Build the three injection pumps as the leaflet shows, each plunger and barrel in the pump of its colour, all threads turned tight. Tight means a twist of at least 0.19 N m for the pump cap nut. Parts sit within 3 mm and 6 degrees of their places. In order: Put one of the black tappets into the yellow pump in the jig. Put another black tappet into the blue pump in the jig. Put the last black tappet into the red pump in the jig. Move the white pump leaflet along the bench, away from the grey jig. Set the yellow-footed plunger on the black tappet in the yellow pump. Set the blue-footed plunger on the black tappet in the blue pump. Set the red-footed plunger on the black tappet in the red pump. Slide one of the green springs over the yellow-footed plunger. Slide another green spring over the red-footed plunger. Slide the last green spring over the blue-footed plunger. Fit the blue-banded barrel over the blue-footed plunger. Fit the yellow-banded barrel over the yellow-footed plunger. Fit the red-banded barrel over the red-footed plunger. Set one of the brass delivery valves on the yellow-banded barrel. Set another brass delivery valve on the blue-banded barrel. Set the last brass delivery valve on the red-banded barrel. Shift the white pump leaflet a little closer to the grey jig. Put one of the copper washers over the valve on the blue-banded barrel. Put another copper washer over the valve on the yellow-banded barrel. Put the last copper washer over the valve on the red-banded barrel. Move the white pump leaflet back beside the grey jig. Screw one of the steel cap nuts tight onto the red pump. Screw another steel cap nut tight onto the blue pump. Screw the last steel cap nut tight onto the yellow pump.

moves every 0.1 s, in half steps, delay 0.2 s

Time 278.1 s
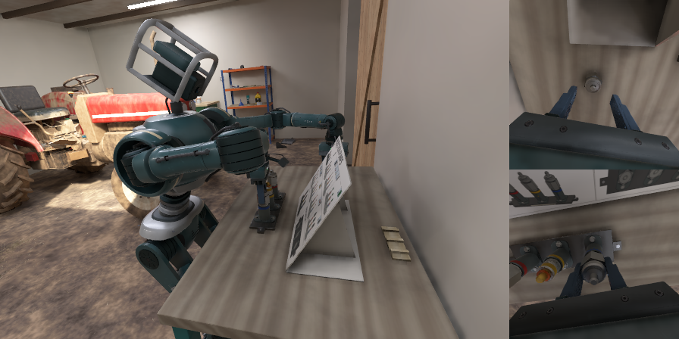C520 R499602441500600500450500413038e490533368 L576603492500600500410500544062e526552548

R501500498501618502500
R501500496500618500500
R501500496500618500500e496484501
R501500496500618500500
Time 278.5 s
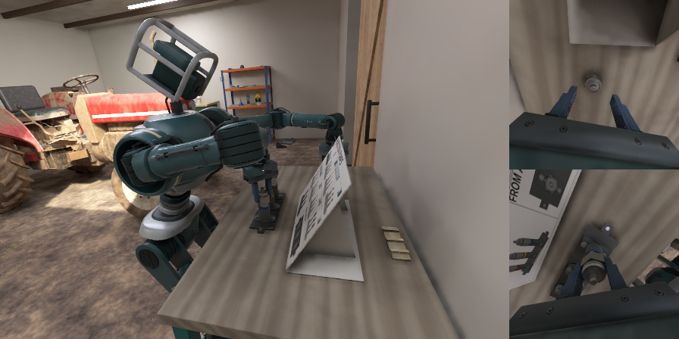C520 R499602441500600500402500482038e490531369 L576603492500600500410500544062e526551548

R499500496500620500500
R499500496500618500500e495480504
R499500496500618500500
R499500496500618500500
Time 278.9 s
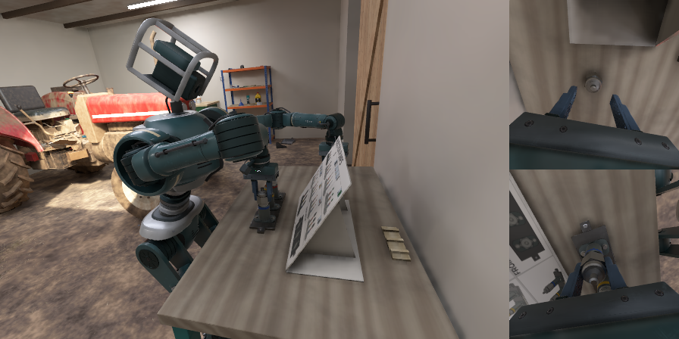C520 R499602441500600500423500564038e490527370 L576603492500600500410500544062e526551548

R499500496500618500500
R497500497500618500500e494474508
R497500497500620500500
R497500497500618500500
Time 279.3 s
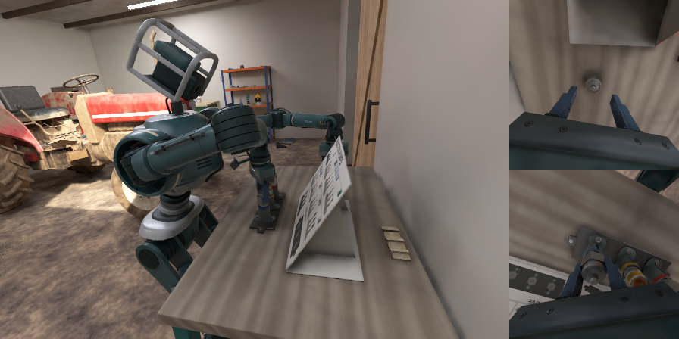C520 R499602441500600500489500599038e489523371 L576603492500600500410500544062e526551548

R498500499502618499500
R498500499502618499500
R498500499502618499500
R499500498502618499500e491472513
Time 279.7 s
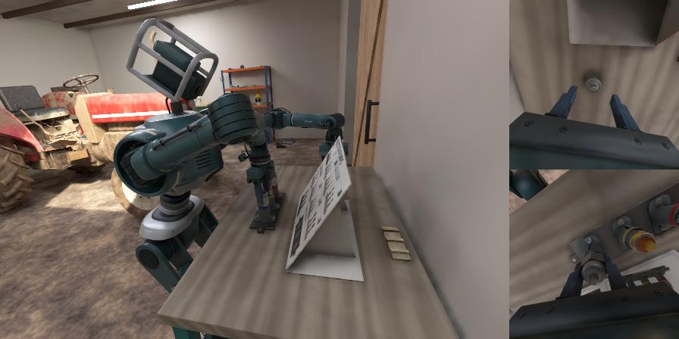C520 R499602441500600500569500572038e488518373 L576603492500600500410500544062e526551548

R499500498502592499500
R500500500502546499500
hold
hold
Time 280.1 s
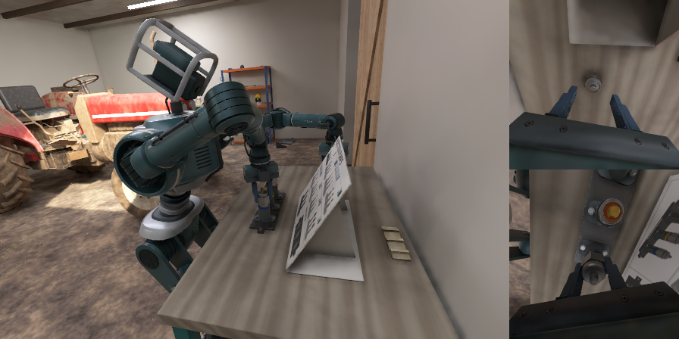C520 R499602441500600500598500518038e486514375 L576603492500600500410500544062e526551548

hold
R500500500500500500512
hold
hold
hold
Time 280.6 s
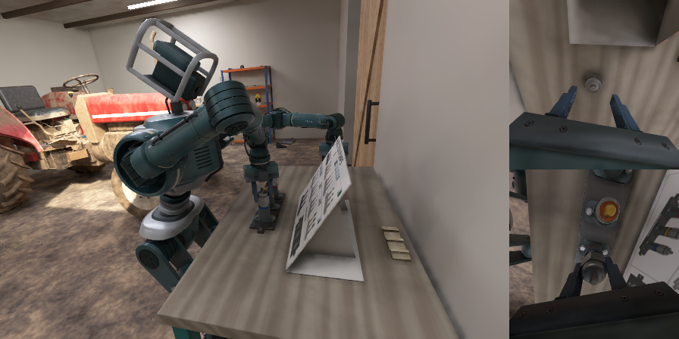C520 R499602441500600500598500517050e486514375 L576603492500600500410500544062e526551548

R500500500502476499500
R500500500500434500500
R500500500500402500500
R500500500500392500500
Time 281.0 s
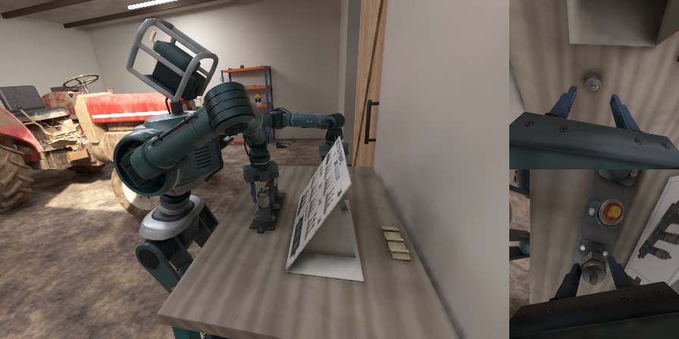C520 R499602441500600500592500538050e487516374 L576603492500600500410500544062e526551548

R500500500500392500500
R500500500499390498500e504516493
R500500500500390500500
R500500500500392500500
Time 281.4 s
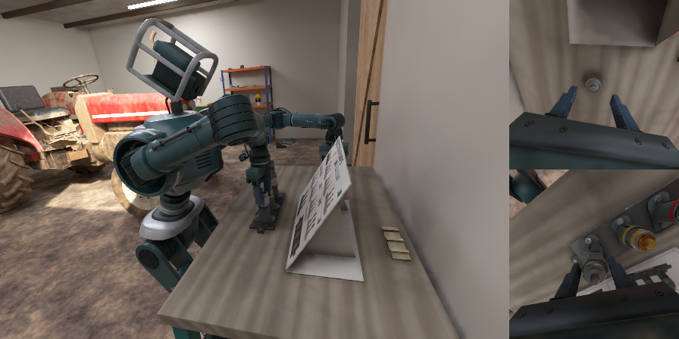C520 R499602441500600500527500596050e488521372 L576603492500600500410500544062e526551548

R500500500500392500500
R500500500500390500500
R500500500500392500500e501510498
R500500500499392498500
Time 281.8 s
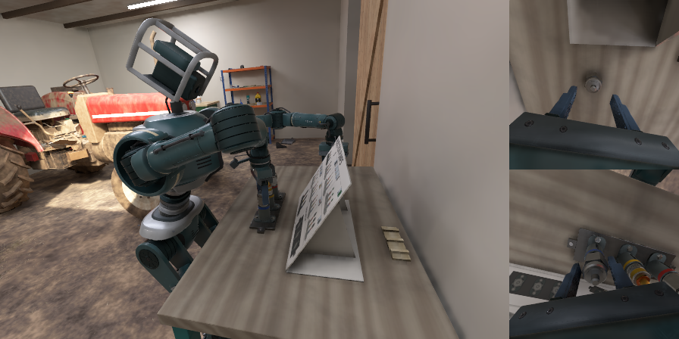C520 R499602441500600500449500586050e489525370 L576603492500600500410500544062e526551548

R500500500499390498500
R500500500500392500500
R500502500500390500500
R500500500500392500500
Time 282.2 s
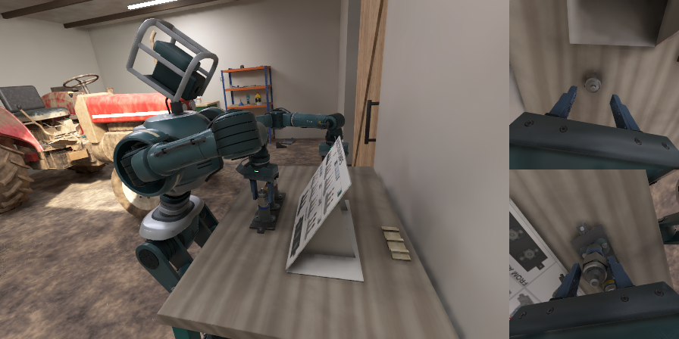C520 R499602441500600500405500533050e490528369 L576603492500600500410500544062e526552548

R498500501500392500500e502510499
R500500500500390500500
R500500500500390500500
R500500500500392500500
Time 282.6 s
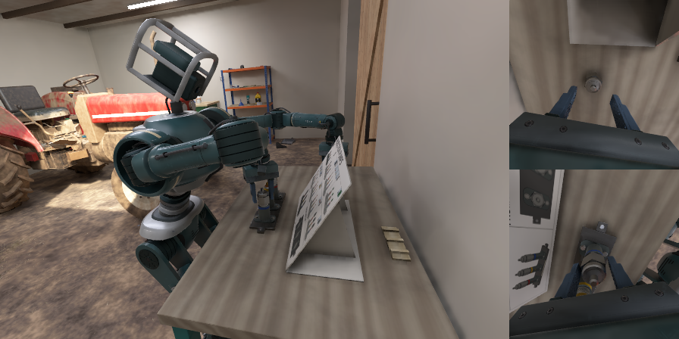C520 R499602441500600500411500454050e490531368 L576603492500600500410500544062e526551548

R500500500500392500500
R500500500500392500500e501504502
R500500500499390498500
R500500500499390498500
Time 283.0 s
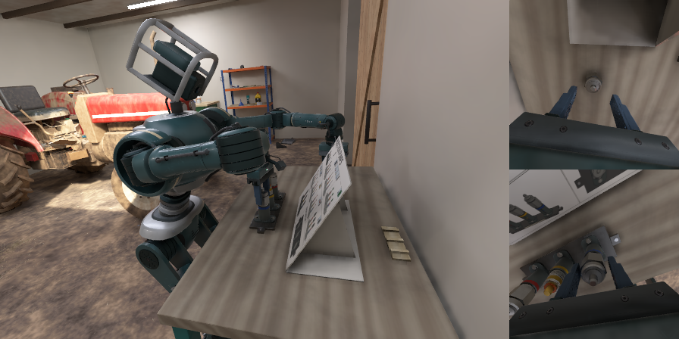C520 R499602441500600500481500402050e490534368 L576603492500600500410500544062e526552548

R500500500500392500500
R500500500500392500500
R500500500498414501500
R500500500498456501500
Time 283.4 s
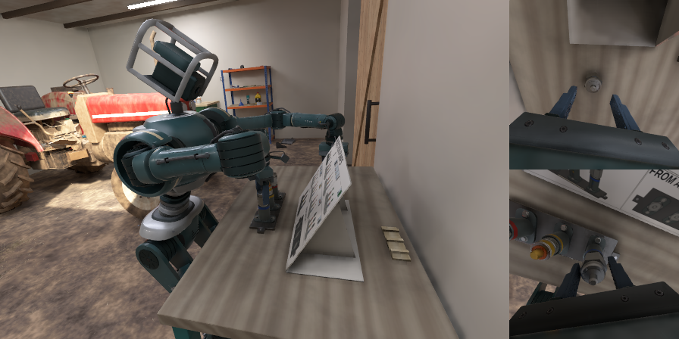C520 R499602441500600501549501413050e491536367 L576603492500600500410500544062e526552548

hold
hold
R500500500500502500483
hold
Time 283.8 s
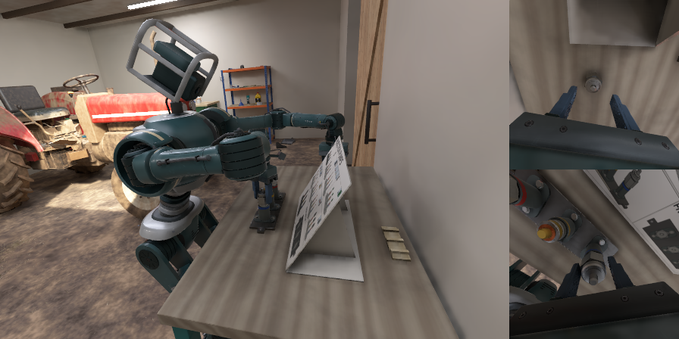C520 R499602441500600500564500424050e491537368 L576603492500600500410500544062e526552548

hold
hold
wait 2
R500500500499524498500e500492500
R500500500499568498500
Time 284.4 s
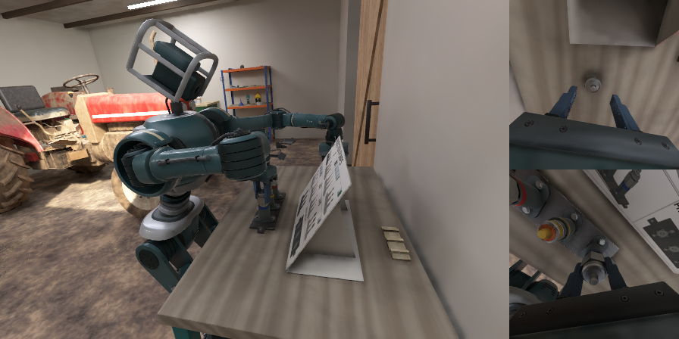C520 R499602441499600500564500423038e491537368 L576603492500600500410500544062e526552548

R500500500500600500500
R502500499500610500500e498488499
R502500499500612500500
R501500498500614500500
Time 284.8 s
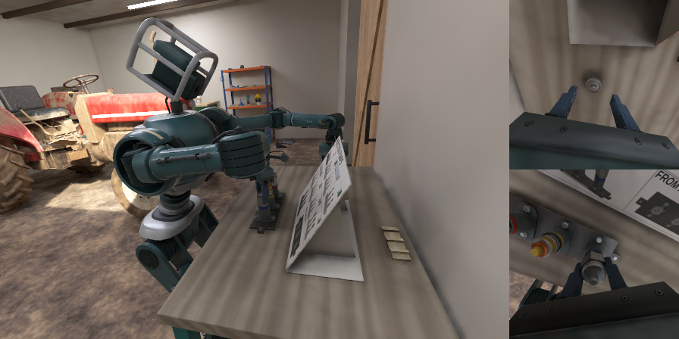C520 R499602441500600500517500401038e491535368 L576603492500600500410500544062e526551548

R501500498500612500500e497482503
R501500498500612500500
R501500498500612500500
R501500498500612500500
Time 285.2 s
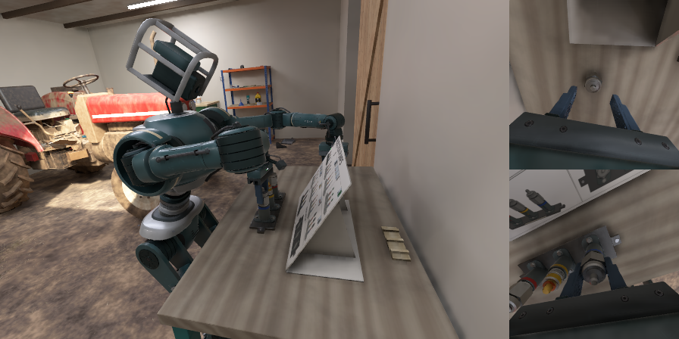C520 R499602441500600500431500428038e490532369 L576603492500600500410500544062e526552548

R501500496500612500500
R501500496500612500500
R499500496500612500500e497482503
R499500496500614500500
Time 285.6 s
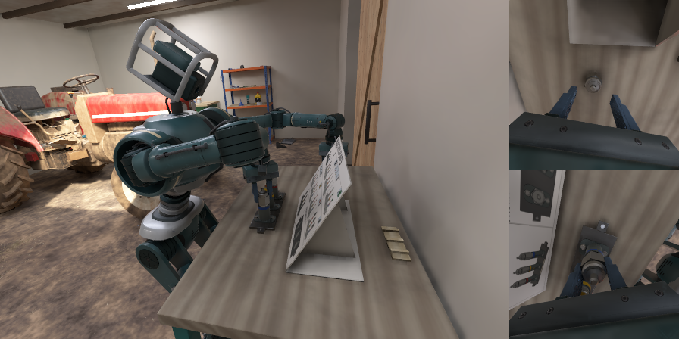C520 R499602441500600500400500491038e490530369 L576603492500600500410500544062e526551548

R499500496500614500500
R499500496500612500500
R499500496500612500500e495480504
R499500496500612500500
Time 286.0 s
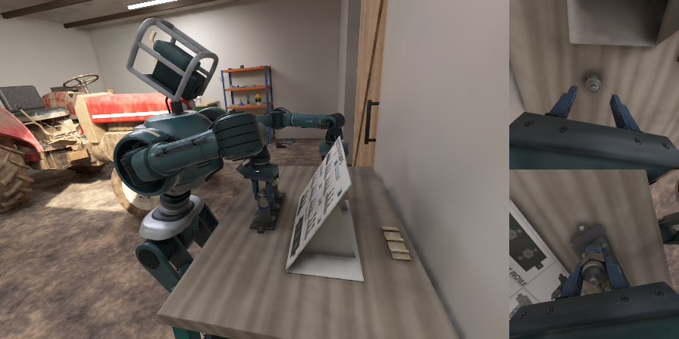C520 R499602441500600500434500575038e490527370 L576603492500600500410500544062e526551548

R499500496500612500500
R497500497500612500500
R498500499500594500500e495480505
R498500499500560500500
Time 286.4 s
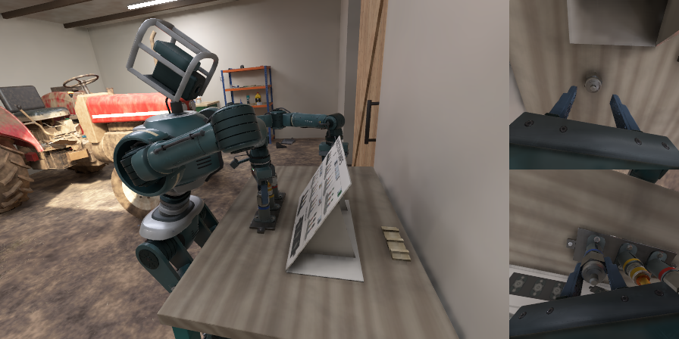C520 R499602441500600500500500600038e489523371 L576603492500600500410500544062e526551548

R498500499500538500500
R498500499502528499500
R498500499502528499500
R498500499500528500500
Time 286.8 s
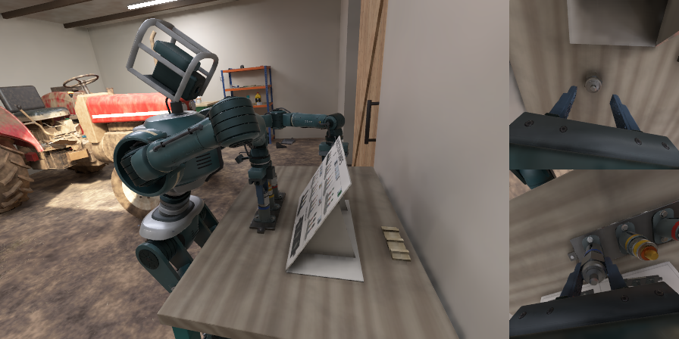C520 R499602441500600500544500590038e488521372 L576603492500600500410500544062e526551548

R499500498500528500500
R499500498500528500500
R499500498500524500500
R499500498500518500500
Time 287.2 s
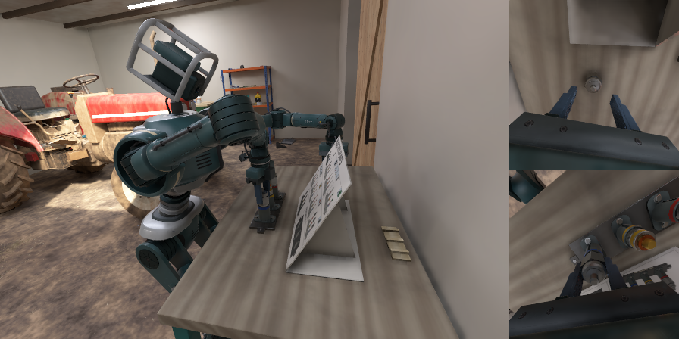C520 R499602441500600500559500580038e488520373 L576603492500600500410500544062e526551548

R499500498500514500500
R499500498500510500500
R499500498500510500500
R500500500500498500500
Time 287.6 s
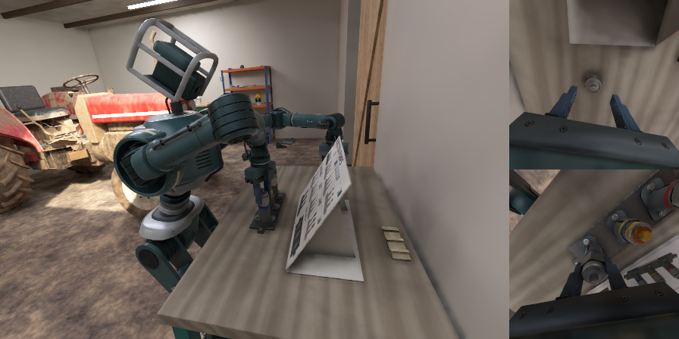C520 R499602441500600500569500572038e488519373 L576603492500600500410500544062e526551548

hold
hold
hold
hold
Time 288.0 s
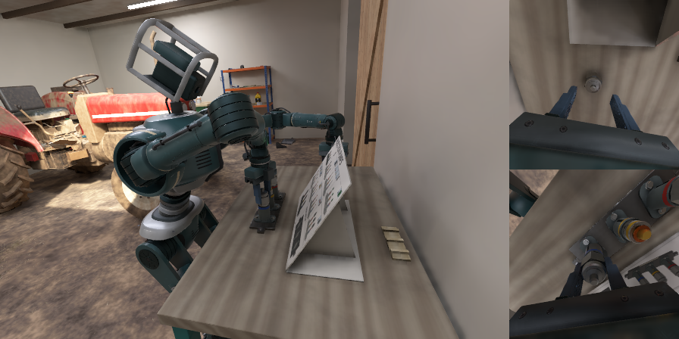C520 R499602441500600500569500572038e488519373 L576603492500600500410500544062e526551548

L502514499
L504530499
L501550498
L501560498
L500554500
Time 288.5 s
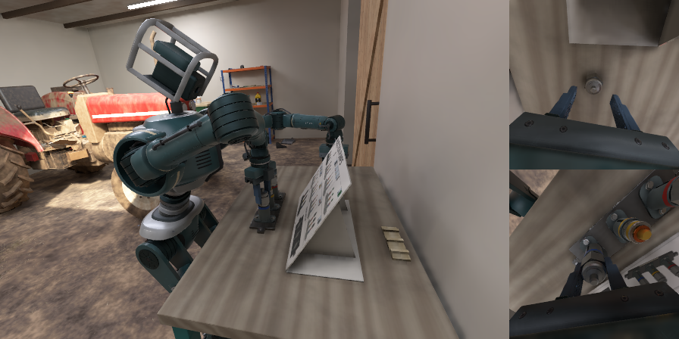C520 R499602441500600500569500572038e488519373 L577608492500600500410500544062e526554548

L500540500
L500530500
L500522500
L500512500
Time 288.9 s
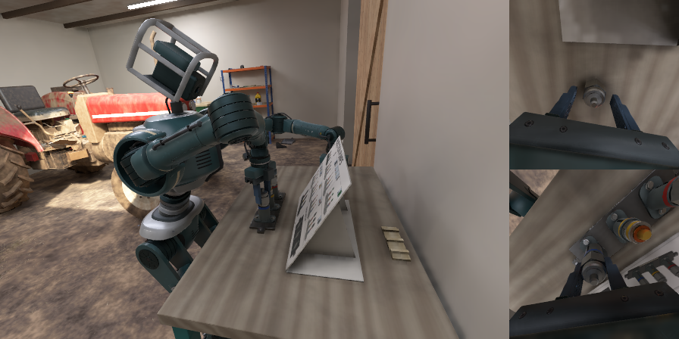C520 R499602441500600500569500572038e488519373 L577618491500600500410500544062e526558547

L500504500
hold
R500500500500498500513 L500500500500500500471
hold
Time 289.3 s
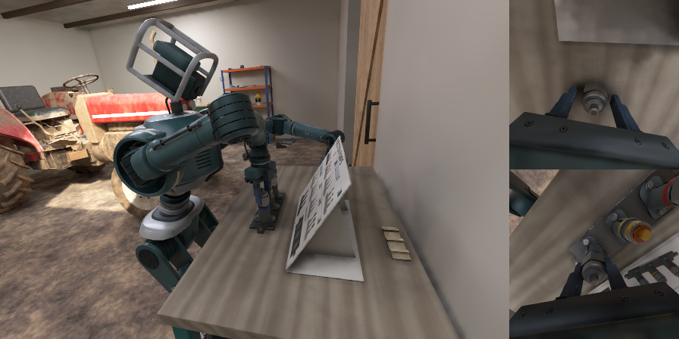C520 R499602441500600500569500572038e488519373 L577621492500600500410500544062e526559547

hold
hold
hold
hold
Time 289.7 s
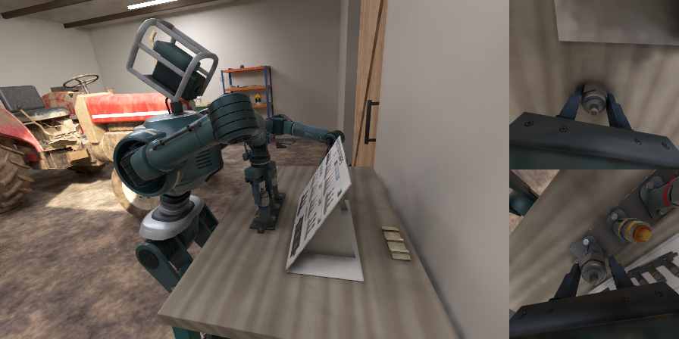C520 R499602441500600500568500573051e488519373 L577621491500600500410500544038e526559547

R500490500 L499490502
R500474500 L496472507
R500452500 L485450521498504501500
R499428498 L467434540498508501500
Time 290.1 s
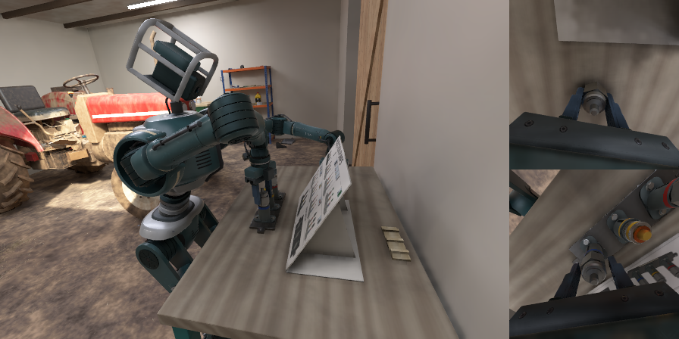C520 R499600441500600500568500573051e487518373 L577618492500600501410500544038e526558548

R497422480 L450426551500512500500
R491434451 L436424545500512500500
R487456423 L422430532500512500500
R485476407 L412438518501512502500
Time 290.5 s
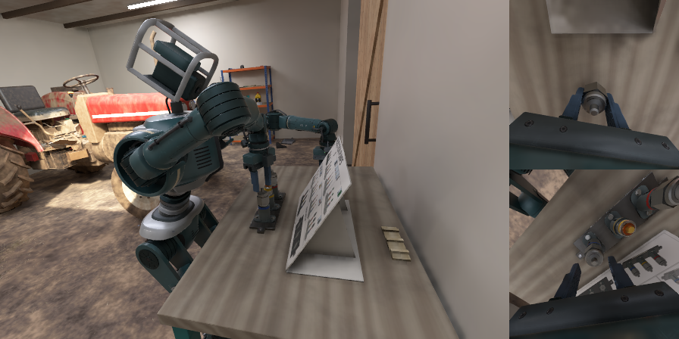C520 R499585436500600500568500573051e480512366 L567603501501600499414501551038e519552560

R484492403 L404444506501514502500
R483502401500500500500 L399450495501514502500
R484506403 L398458484501512502500e481482520
R485510407 L398464474501512502500e491478507
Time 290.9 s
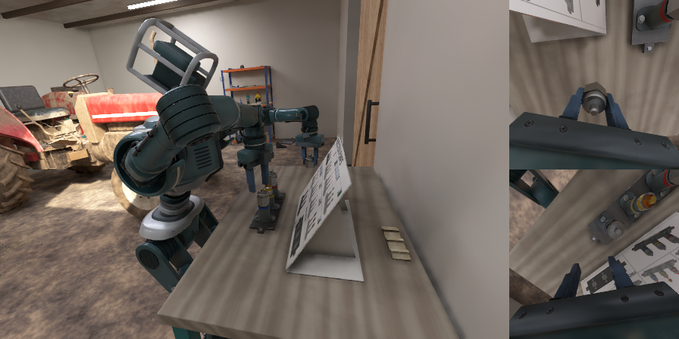C520 R496582419500600500568500573051e465516348 L550592503501600500419501558038e511549569

R488510420 L399470464501512502500
R492508440 L400476455501512502500
R494504464 L404482445501512502500
L407488434499514502500
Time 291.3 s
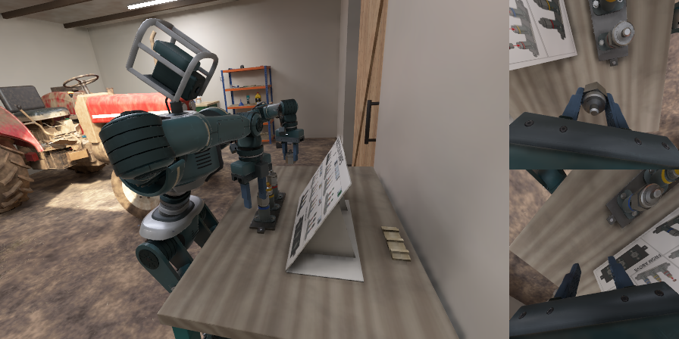C520 R493584400500600500568500573051e451523337 L528585497501600500424500565038e511545569

L419494423499514502500
L432500413499512502500
L453506403501512502500
L474512397501512502500
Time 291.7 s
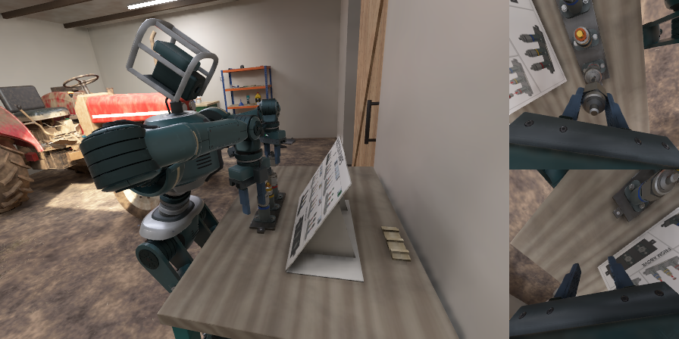C520 R492584397500600500568500573051e450524336 L509583480501600500431500573038e523542553

L493520415498510501500e531496409
Re498494501 L503526449498506501500
L504522476
hold
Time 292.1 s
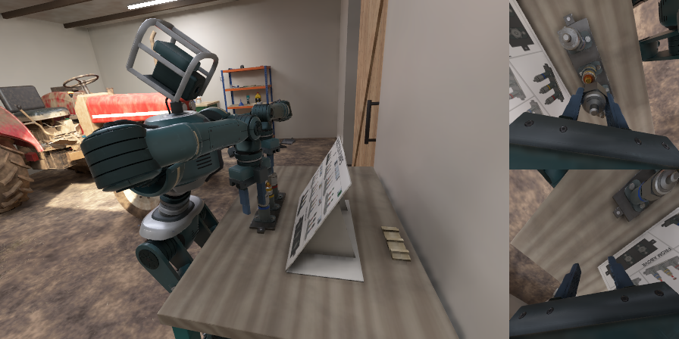C520 R492584397500600500568500573051e450523336 L506587464500600501437500577038e531541534

hold
L500500500
hold
L501502502
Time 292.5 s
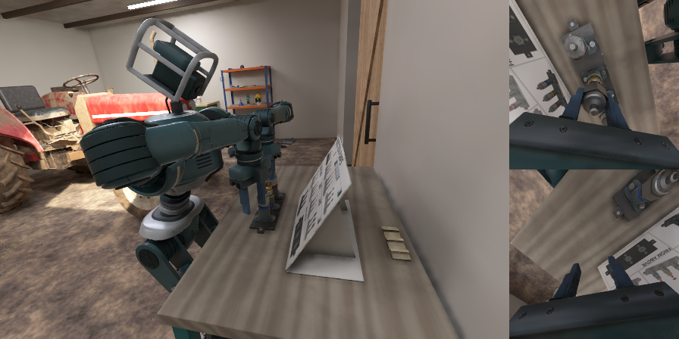C520 R492584397500600500568500573051e450523336 L506589462500600500437500577038e531542533

L501506502
L501510502
L500510500
L500510500
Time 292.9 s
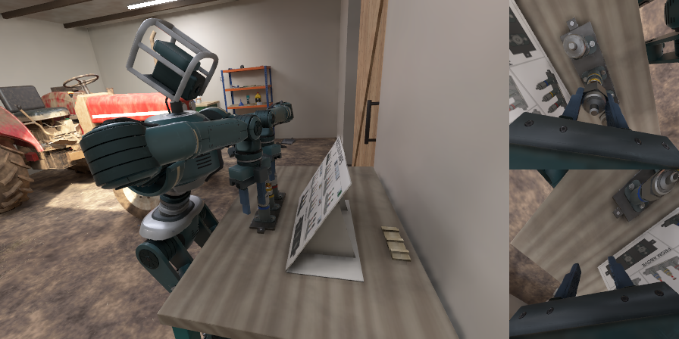C520 R492584397500600500568500573051e450523336 L506591462500600500437500577038e531543533

L500510500
L500510500
L500510500
L498510501
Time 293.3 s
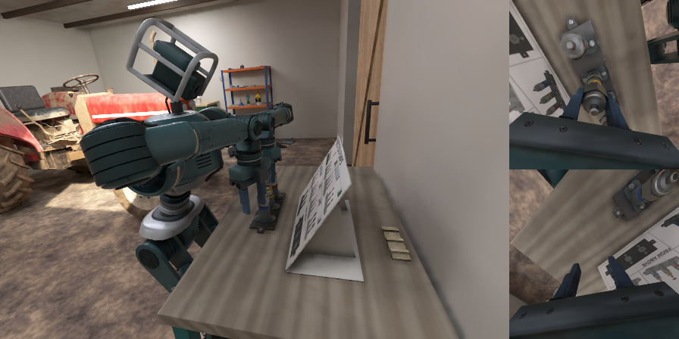C520 R492584397500600500568500573051e450523336 L506593462500600500437500577038e531544533

L498510501
L500510500
L500510500
L500510500
